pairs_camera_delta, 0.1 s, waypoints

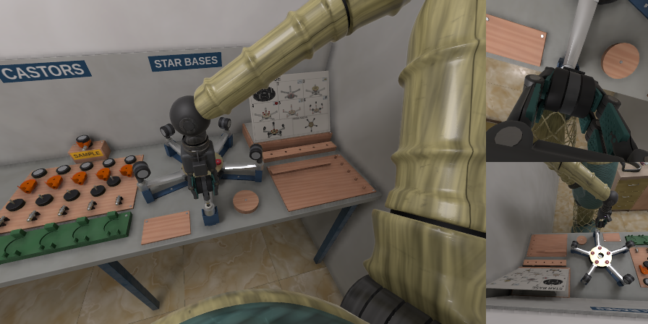R -113 74 580, 0 75 66, 97 -16 18, 44. Base. Head -24 42. Camera 624, 0 -75 -66

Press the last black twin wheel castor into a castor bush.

position x=-2 y=+5 z=+17 rotation rx=+0.2 ry=+0.1 rz=+0.1 grip=-19 | base forward=+0 left=+0 turn_left=+0.0 | head pan=+0.1 tilt=+0.0
